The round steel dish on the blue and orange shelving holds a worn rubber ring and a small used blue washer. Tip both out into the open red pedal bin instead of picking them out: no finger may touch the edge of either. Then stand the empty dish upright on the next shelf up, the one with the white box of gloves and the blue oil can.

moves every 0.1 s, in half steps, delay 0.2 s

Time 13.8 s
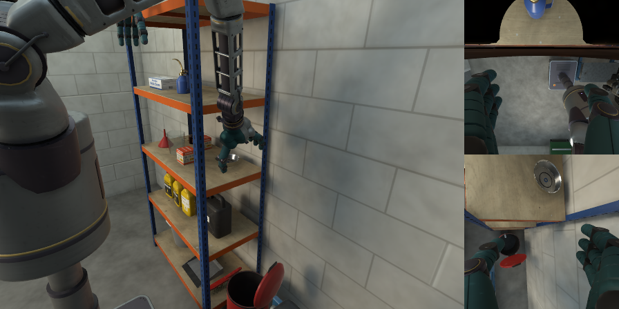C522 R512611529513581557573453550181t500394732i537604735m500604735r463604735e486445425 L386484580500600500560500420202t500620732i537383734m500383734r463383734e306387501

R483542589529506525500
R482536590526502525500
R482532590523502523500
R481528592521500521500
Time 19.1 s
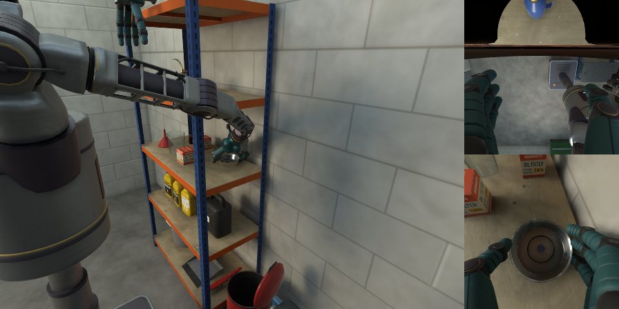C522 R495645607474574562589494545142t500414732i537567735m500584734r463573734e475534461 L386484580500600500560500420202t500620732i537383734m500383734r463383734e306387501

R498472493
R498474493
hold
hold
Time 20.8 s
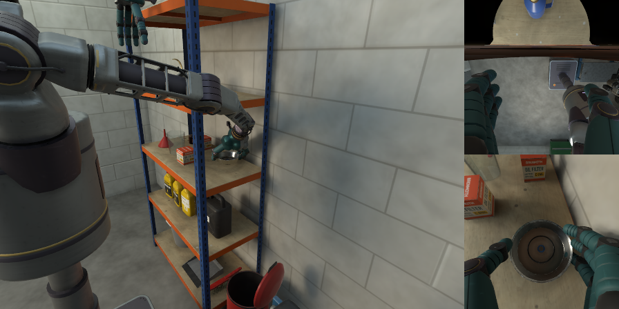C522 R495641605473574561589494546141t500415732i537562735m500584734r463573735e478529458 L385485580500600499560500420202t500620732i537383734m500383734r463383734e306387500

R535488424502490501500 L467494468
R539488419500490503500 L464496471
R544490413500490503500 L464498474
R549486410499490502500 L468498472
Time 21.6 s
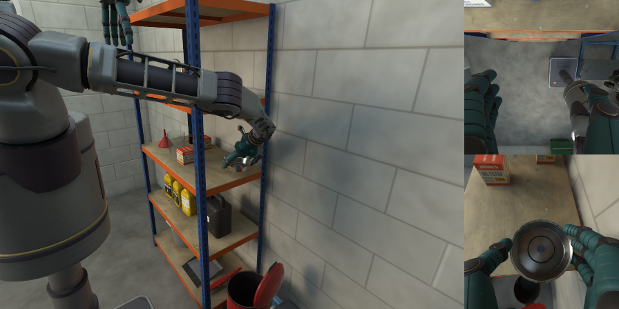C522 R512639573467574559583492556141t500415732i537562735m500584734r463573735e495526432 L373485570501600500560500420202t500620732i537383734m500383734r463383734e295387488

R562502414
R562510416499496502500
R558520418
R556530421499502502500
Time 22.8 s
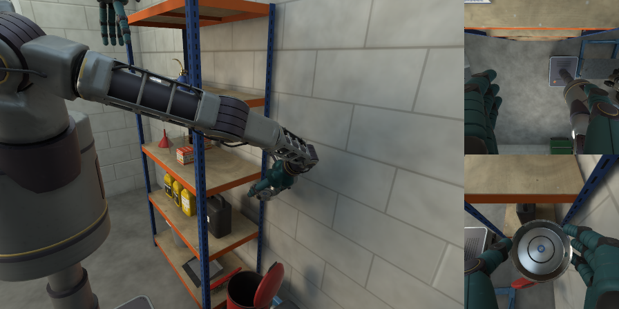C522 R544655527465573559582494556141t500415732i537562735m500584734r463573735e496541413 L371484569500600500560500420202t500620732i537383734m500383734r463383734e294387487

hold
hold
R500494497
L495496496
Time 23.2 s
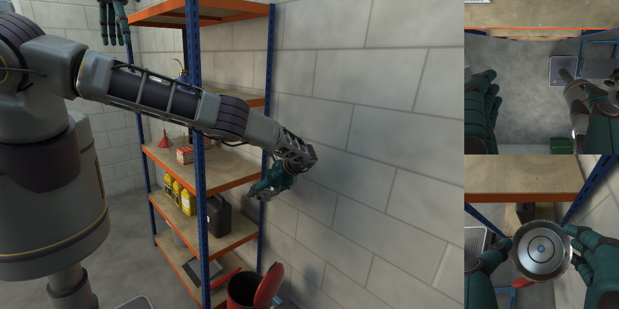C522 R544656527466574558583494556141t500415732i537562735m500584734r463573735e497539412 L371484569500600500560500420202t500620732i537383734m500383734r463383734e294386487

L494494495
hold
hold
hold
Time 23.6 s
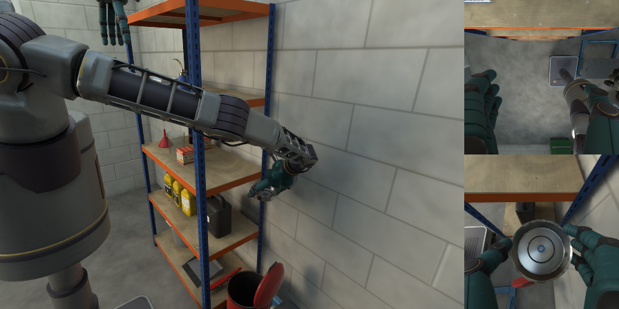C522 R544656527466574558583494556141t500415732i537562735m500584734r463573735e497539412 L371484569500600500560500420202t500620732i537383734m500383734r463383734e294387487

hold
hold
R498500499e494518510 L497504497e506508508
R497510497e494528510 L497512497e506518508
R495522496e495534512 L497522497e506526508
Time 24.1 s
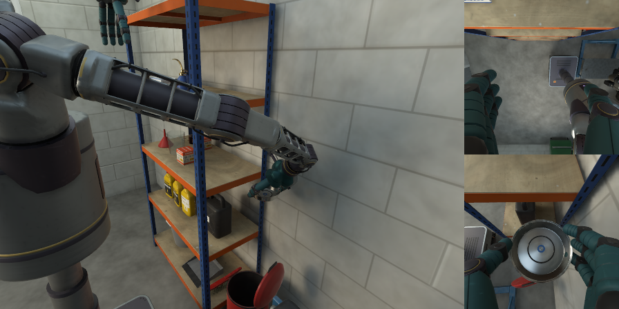C522 R544656527466574558583494556141t500415732i537562735m500584734r463573735e497539412 L371484569500600500560500420202t500620732i537383734m500383734r463383734e294387487

R497526497e496538510 L500528497e508534507
R498534499e495546512 L498538496e508540507
R497542497e492554515 L497546497e506542508
R497546497e489556519 L497548497e506540508
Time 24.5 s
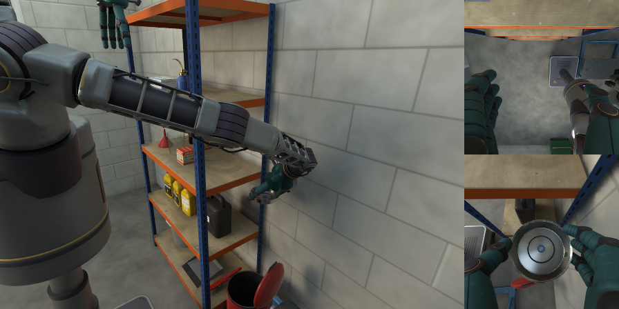C522 R544661527466574558583494556141t500415732i537562735m500584734r463573735e497545412 L371489569500600500560500420202t500620732i537383734m500383734r463383734e294392487

R497540497e491550516 L497542497e506540508
R497534497e495546512 L497538497e505540507
R498532499e496544510 L497536497e508540507
R497536497e495546512 L497538497e508540507
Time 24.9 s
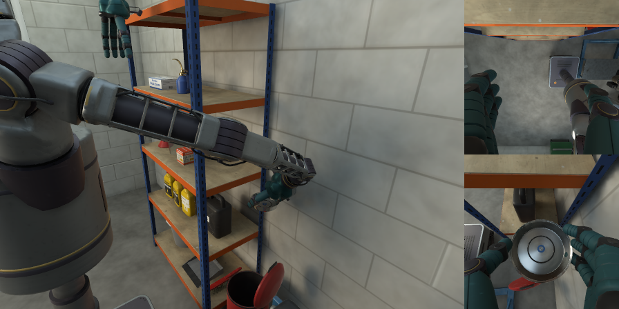C522 R544671527466574558583494556141t500415732i537562735m500584734r463573735e496556414 L371500569500600500560500420202t500620732i537383734m500383734r463383734e294401487

R497536497e495546512 L498536496e506540508
R498532499e496544510 L500534497e506540508
R500534497e496544510 L497536497e506540508
R497534497e496546510 L497538497e506540508
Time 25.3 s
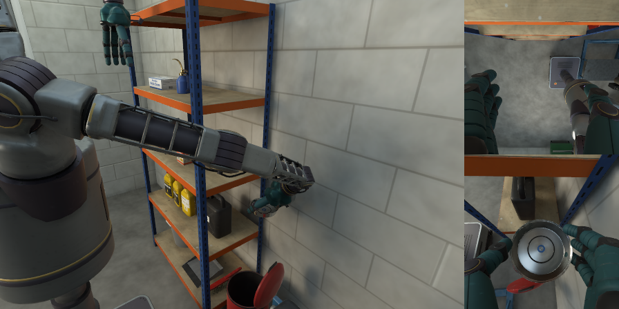C522 R544680527466574558583494556141t500415732i537562735m500584734r463573735e496564414 L371508568500600500560500420202t500620732i537383734m500383734r463383734e294409487

R497534497e495546509 L497536497e506540508
R497532497e498544509 L497534497e508540507
R498534496e495546512 L497538497e508542507
R497534497e496546510 L498538496e506542508
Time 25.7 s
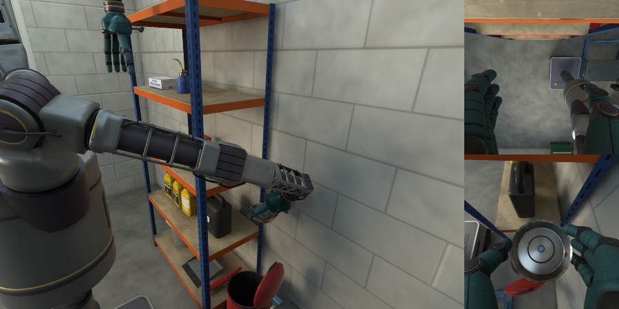C522 R544688527466574558583494556141t500415732i537562735m500584734r463573735e496573414 L371517568500600500560500420202t500620732i537383734m500383734r463383734e294418487

R498536499e495548512 L500540497e506542508
R498538499e494548513 L498540499e506542508
R497536497e496546510 L497538497e506542508
R497534497e496544507 L497536497e506542505
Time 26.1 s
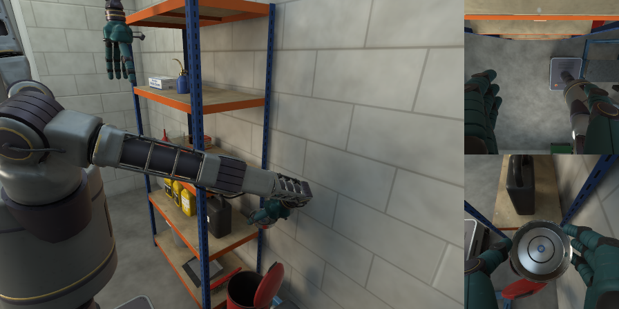C522 R544697527466574558583494556141t500415732i537562735m500584734r463573735e496582414 L371526568500600500560500420202t500620732i537383734m500383734r463383734e294427487

R500536497e496548510 L497538497e506542505
R498536496e495548509 L497538497e505542507
R496536499e495546509 L498538499e506540508
R498534499e496544510 L498538499e506540508
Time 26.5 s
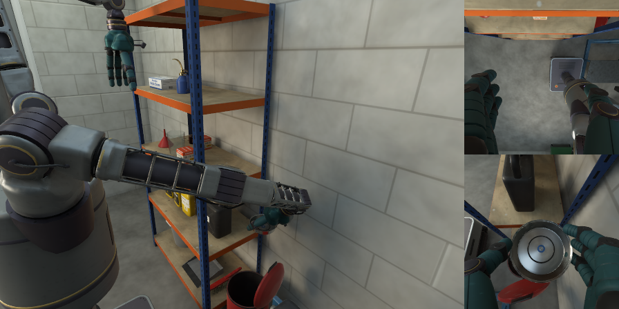C522 R544706527466574558583494556141t500415732i537562735m500584734r463573735e496591414 L371535568500600500560500420202t500620732i537383734m500383734r463383734e294436487

R498534499e496546510 L498538496e505542507
R497534497e495546509 L498538496e506542505
R497532497e496544507 L497536497e506540505
R500528497e499540504 L497530497e505540507
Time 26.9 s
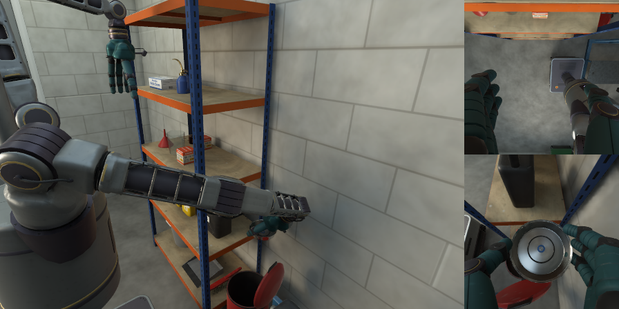C522 R544715527466574558583494556141t500415732i537562735m500584734r463573735e496600414 L371544569500600500560500420202t500620732i537383734m500383734r463383734e294445487

R500518497e502532501 L498520499e505536507
R497508497e499522504 L498510499e506522505
Le508508507
R498494499
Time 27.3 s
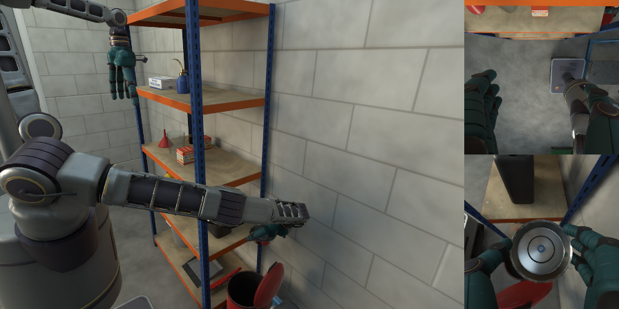C522 R544722527466574558583494556141t500415732i537562735m500584734r463573735e497607413 L371551569500600500560500420202t500620732i537383734m500383734r463383734e294453487

hold
hold
R502512494507496492500
R507528492513492482500
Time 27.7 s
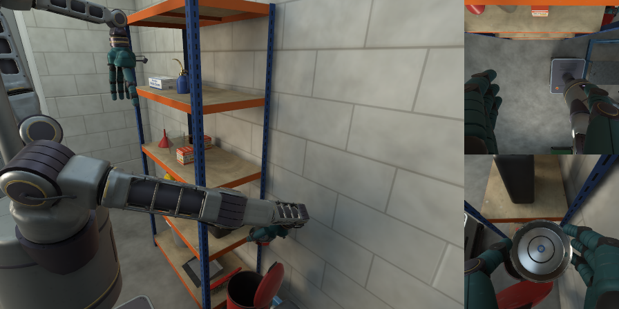C522 R544723527466574558583494556141t500415732i537562735m500584734r463573735e497608412 L371551569500600500560500420202t500620732i537383734m500383734r463383734e294454487

R508540488517490475500 L498498496
R505540488515490471500
R501538490513490467500
R499532492510492464500
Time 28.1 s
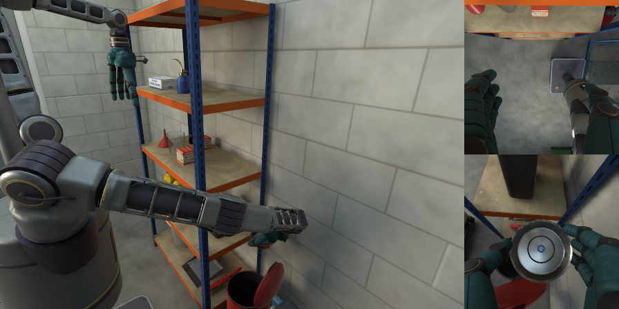C522 R545728526471573562578481560141t500415732i537562735m500584734r463573735e496612408 L371551569500600500560500420202t500620732i537383734m500383734r463383734e294454487

R497530492508492464500
R495528490506490463500
R491526492503490463500
R491524492502490464500
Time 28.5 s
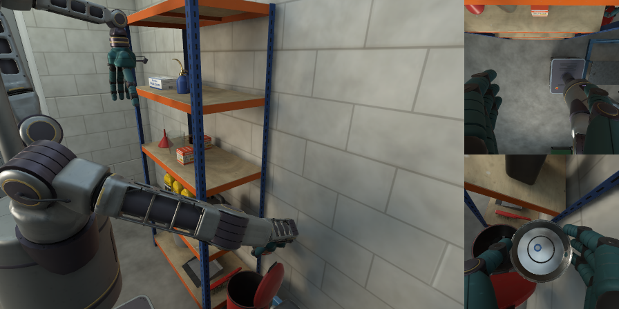C522 R546737525485574566565457563141t500415732i537562735m500584734r463573735e497614396 L371551568500600500560500420202t500620732i537383734m500383734r463383734e294454487

R490522494499490465500
R491520492498488463500
R487518494496488465500
R487518494495488466500
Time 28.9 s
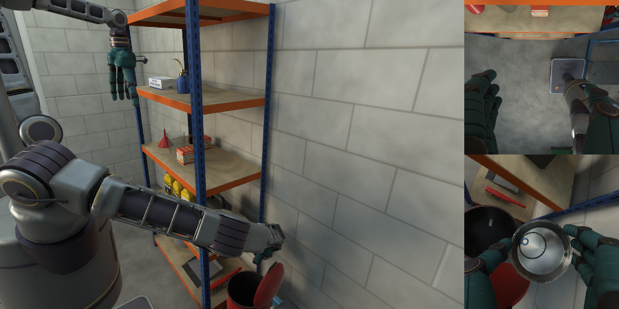C522 R545744524500575566545441567141t500415732i537562735m500584734r463572735e498613390 L371551568500600500560500420202t500620732i537383734m500383734r463383734e294454487

R486516495495488469500
R486514495492488472500
R485512492493490475500
R488508495493490475500
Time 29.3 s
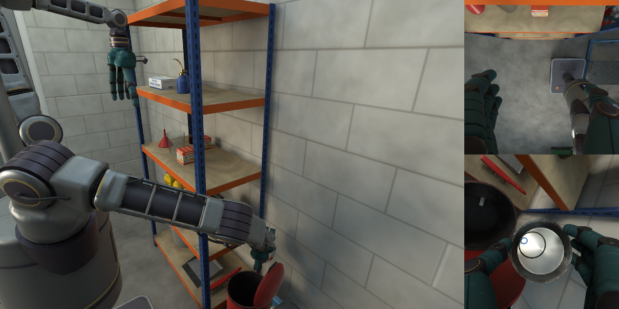C522 R544749523514574566523433571141t500415732i537562735m500584734r463572735e501605394 L371551568500600500560500420202t500620732i537383734m500383734r463383734e294454487

R488510492492488472500 L497498497
R487508494491488468500e482456617
R485510490489488467500e474468621
R487510491491488465500
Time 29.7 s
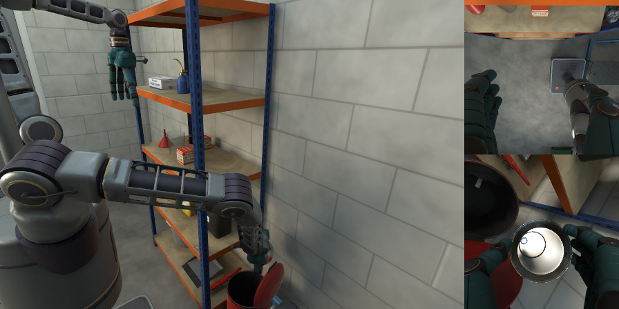C522 R541752522523572566503432573141t500414732i537562735m500584734r463572735e501594411 L371551568500600500560500420202t500620732i537383734m500383734r463383734e294454487

R485510492491488465500
R484508491492490467500
R484506491494490468500
R484506491497490470500
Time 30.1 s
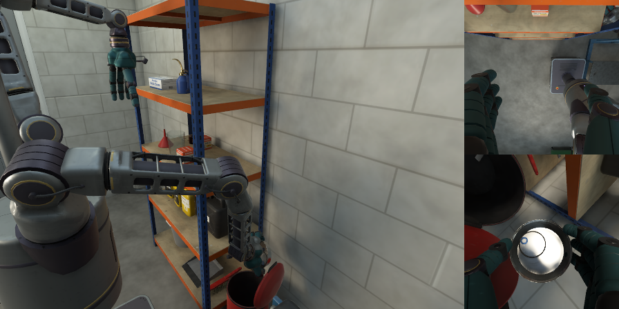C522 R538754521534567566479437575141t500414732i537562735m500584734r463572735e497591429 L371552569500600500560500420202t500620732i537383734m500383734r463383734e294454487

R483506493499492470500
R484504494499494470500
R483504493501494472500
R484502494501494472500
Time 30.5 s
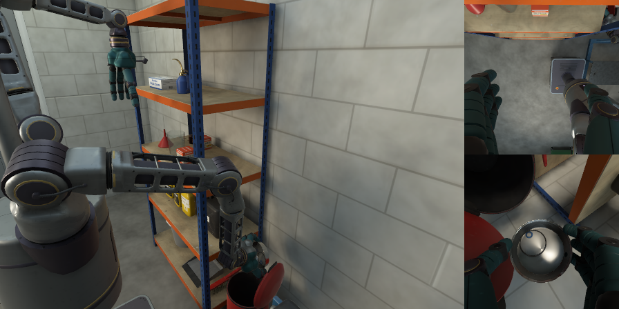C522 R535755519543560568459445573141t500414732i537562735m500584734r463572735e492595437 L371552569500600500560500420202t500620732i537383734m500383734r463383734e294454487

R485502492502494473500
R484502494505494473500
R484502491507494471500
R484502491507494471500
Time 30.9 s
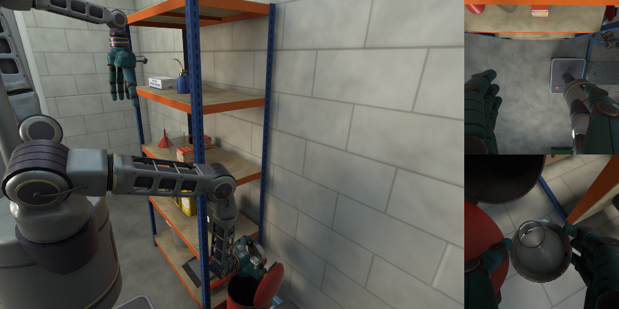C522 R532756518550550571445455570141t500414732i537562735m500584734r463572735e488603441 L371552569500600500560500420202t500620732i537383734m500383734r463383734e294454487

R487500494507496474500
R488500492506496478500
R491498495503498487500
R497496497
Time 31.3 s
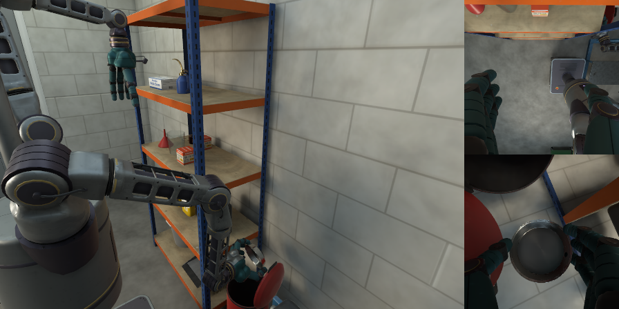C522 R530757517555536575433464565141t500414732i537562735m500584734r463572735e483614441 L371552569500600500560500420202t500620732i537383734m500383734r463383734e294454487

R500494500501502498500
hold
hold
R500496497
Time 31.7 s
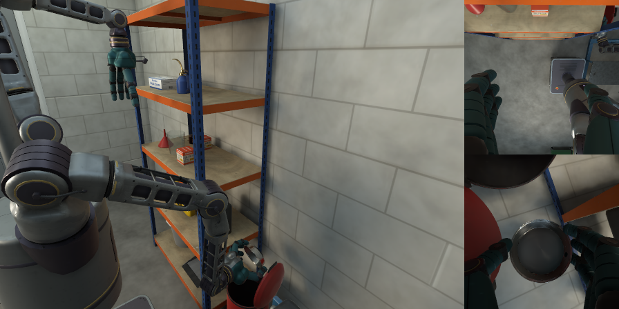C522 R529757517556532576431467564141t500415732i537562735m500584734r463572735e481618441 L371552569500600500560500420202t500620732i537383734m500383734r463383734e294454487

hold
R500484506502502507500
R501466520501506517500
R505446531500510527500
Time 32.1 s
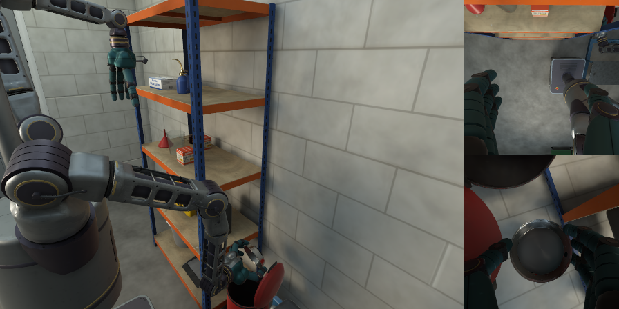C522 R529757517556532576431467565141t500415732i537562735m500584734r463572735e481618441 L371552569500600500560500420202t500620732i537383734m500383734r463383734e294454487

R505436534499512534500
R506430529502512537500
R509428524504510538500
R510424516505510536500e536396473
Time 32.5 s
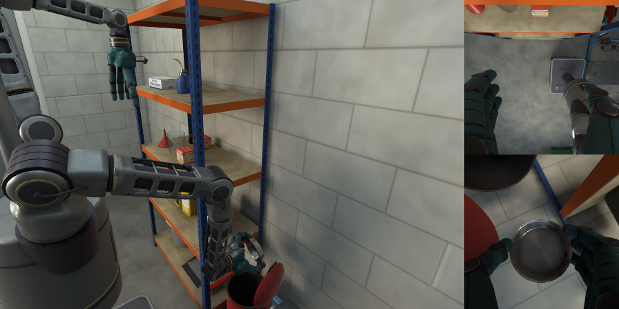C522 R529749522555542572443456569141t500414732i537562735m500584734r463572735e486602443 L371552569500600500560500420202t500620732i537383734m500383734r463383734e294454487

R509420511505510536500
R510420504505510536500
R511418499507512535500
R514416493507512535500
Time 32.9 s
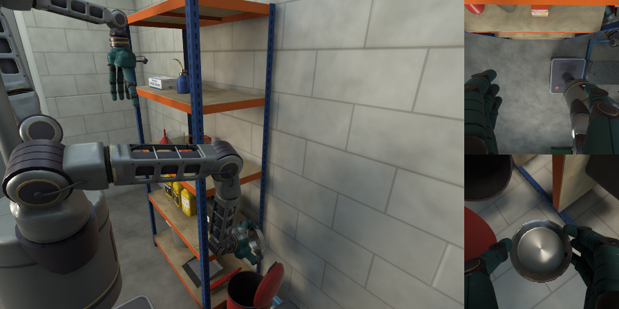C522 R531734525549554568465441573141t500414732i537562735m500584734r463572735e494579439 L371552569500600499560500420202t500620732i537383734m500383734r463383734e294454487

R515416489508512536500
R516412485509512535500
R513412482508512533500
R514412481508512533500
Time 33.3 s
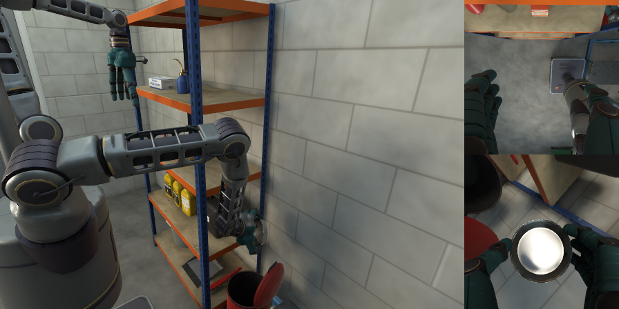C522 R534718524541564565490432572141t500414732i537562735m500584734r463572735e499558429 L371552569500600499560500420202t500620732i537383734m500383734r463383734e294454487

R514412481508514533500
R514412478507514535500
R513410479507516535500
R514408478508516533500
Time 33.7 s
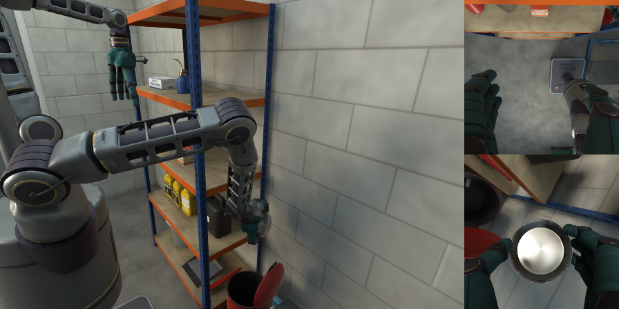C522 R536703521533569565513429569141t500414732i537562735m500584734r463572735e501541413 L371552569500600499560500420202t500620732i537383734m500383734r463383734e294454487

R511408481508516533500
R513406479508516533500
R510402479508518533500
R510398479506518532500
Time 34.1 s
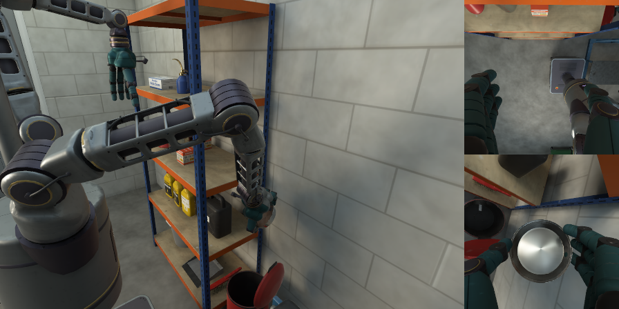C522 R539682516522574563543434562141t500414732i537562735m500584734r463572735e500529396 L371552568500600499560500420202t500620732i537383734m500383734r463383734e294454487

R507394483506516532500
R505388486506516532500
R503384487505516534500
R501382490505516531500
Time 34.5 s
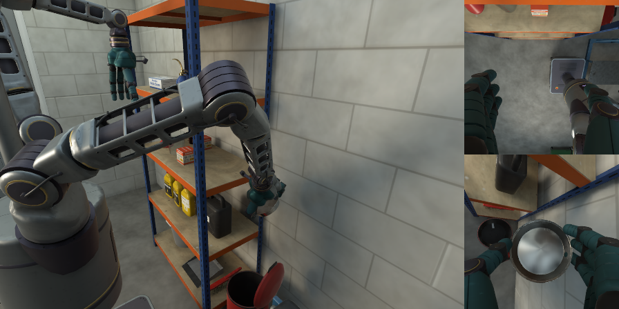C522 R541665512514576563564444553141t500414732i537562735m500584734r463572735e497519383 L371551568500600499560500420202t500620732i537383734m500383734r463383734e294454487

R501382493503514530500
R497382495503512527500
R496380499503512524500
R492382501502510523500
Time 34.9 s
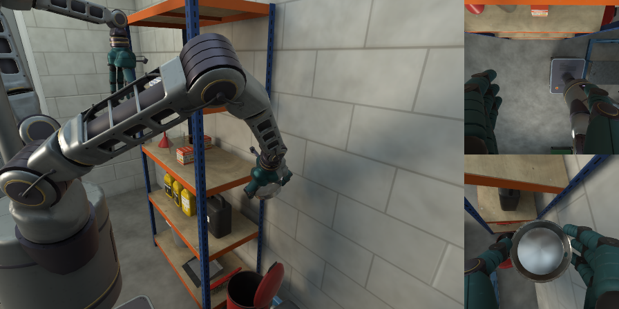C522 R541638509503577564583462540141t500414732i537562735m500584734r463572734e490507376 L371551568500600500560500420202t500620732i537383734m500383734r463383734e294454487

R490380505502508523500
R488382508501506520500
R486382509501506517500
R485382511501504514500
